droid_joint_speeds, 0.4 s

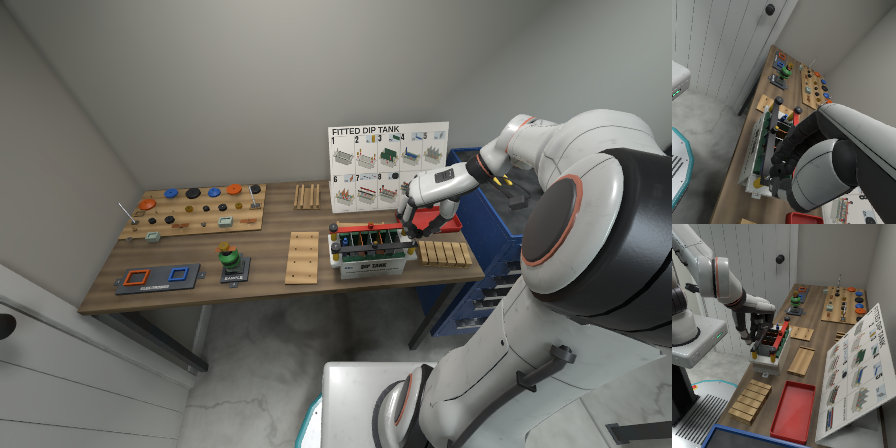R joints 26 3 112 7 95 -147, 463 -60 187, 0 1 -100, 16 99 0, 14, tips 21 48 176, 34 85 178, 8 81 178, -14 60 79, -31 60 72. Torso joints 496. Base. Camera 19 156 710, 66 0 -75, 1 -100 0

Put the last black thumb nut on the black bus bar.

[-0.03, 0.08, -0.02, 0.00, -0.03, 0.04, 1.00, 0.000, 0.000, 0.000, 0.000, 0.000, 0.000, 0.000, 0.000, 0.000, 0.000, 0.000, 0.000, 0.000, 0.000, 0.000, 0.000, 0.000, 0.000, 0.000]
